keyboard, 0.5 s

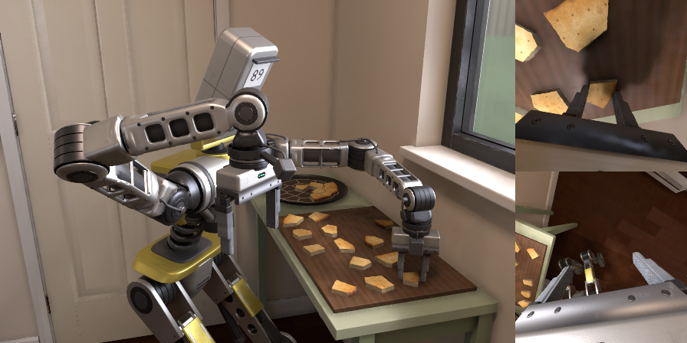R -17 333 701, 0 100 0, -61 0 -79, 110. L 384 617 1040, 0 100 0, 97 0 -24, 44. Base. Camera 650, -1 31 95, 100 2 0

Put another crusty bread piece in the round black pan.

L> a9 r28 w61 e8 x2
